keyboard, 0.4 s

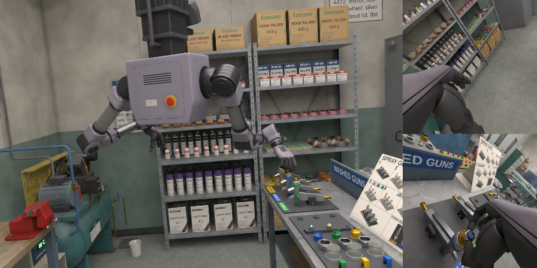R 411 441 1639, -1 100 2, 44 2 -90, 10, tips 15 28 109, 22 61 110, 5 45 63, -12 43 55, -28 40 51. L -276 300 1836, 0 100 0, -43 0 -90, 96, tips 15 12 123, 26 -105 124, 5 -106 125, -16 -106 122, -40 -102 103. Base. Camera 583, -1 13 99, 100 8 0

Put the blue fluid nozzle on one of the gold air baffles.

R> d3 f1 s1 q43 z6 thumb 0 -4 0 index 0 4 0
